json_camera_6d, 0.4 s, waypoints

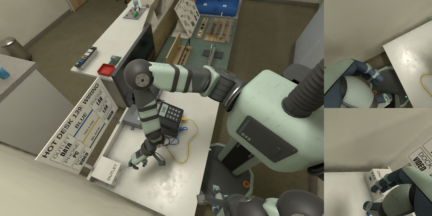R -102 278 754, 6 67 74, -96 24 -14, 28, tips 13 26 105, 17 57 106, -3 75 107, -8 28 56. L 157 250 469, -2 -23 97, -6 -97 -23, 25, tips 13 -26 104, 18 -64 105, 3 -64 105, -8 -28 56. Base. Camera 942, -10 -54 -84
{"right": {"position": [-0.102, 0.278, 0.754], "rotation": [0.266, 0.702, -0.660, -0.962, 0.235, -0.137], "gripper": 0.028, "thumb": [0.013, 0.026, 0.105], "index": [0.017, 0.057, 0.106], "middle": [-0.003, 0.075, 0.107], "ring": [-0.008, 0.028, 0.056]}, "left": {"position": [0.157, 0.250, 0.469], "rotation": [-0.998, 0.065, -0.005, -0.062, -0.972, -0.227], "gripper": 0.025, "thumb": [0.013, -0.026, 0.104], "index": [0.018, -0.064, 0.105], "middle": [0.003, -0.064, 0.105], "ring": [-0.008, -0.028, 0.056]}, "base": [0.000, 0.000, 0.000]}

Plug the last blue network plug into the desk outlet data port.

{"right": {"position": [-0.155, 0.275, 0.809], "rotation": [-0.169, 0.736, -0.656, -0.985, -0.148, 0.088], "gripper": 0.028, "thumb": [0.013, 0.026, 0.105], "index": [0.016, 0.057, 0.106], "middle": [-0.002, 0.075, 0.107], "ring": [-0.008, 0.027, 0.056]}, "left": {"position": [0.157, 0.250, 0.469], "rotation": [-0.998, 0.065, -0.005, -0.062, -0.972, -0.228], "gripper": 0.025, "thumb": [0.012, -0.026, 0.104], "index": [0.018, -0.065, 0.105], "middle": [0.003, -0.064, 0.105], "ring": [-0.008, -0.027, 0.056]}, "base": [0.000, 0.000, 0.000]}
